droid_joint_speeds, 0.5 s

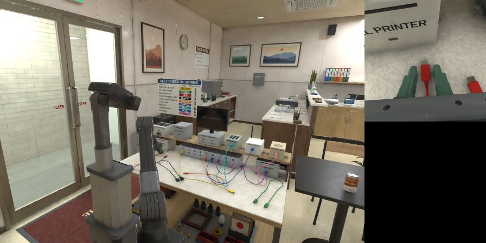R joints -46 53 64 -45 44 77, 677 414 18, 64 -4 -77, -6 -100 1, 27. Torso joints 331. Base. Camera -555 -516 656, 83 50 -24, 51 -86 2

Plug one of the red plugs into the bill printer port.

[0.00, 0.00, 0.00, -0.01, 0.00, 0.01, 0.99, 0.000, 0.000, 0.000, 0.000]
